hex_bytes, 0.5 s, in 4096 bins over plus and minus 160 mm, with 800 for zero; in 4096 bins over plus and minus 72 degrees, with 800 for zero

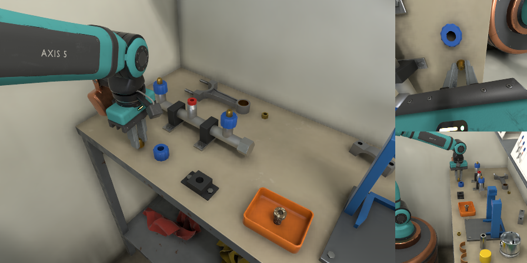R -147 453 483, 0 100 0, -51 0 -86, 18. Camera 478, 0 66 75, 100 1 0

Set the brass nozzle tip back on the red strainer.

8277C4700800800800FFF
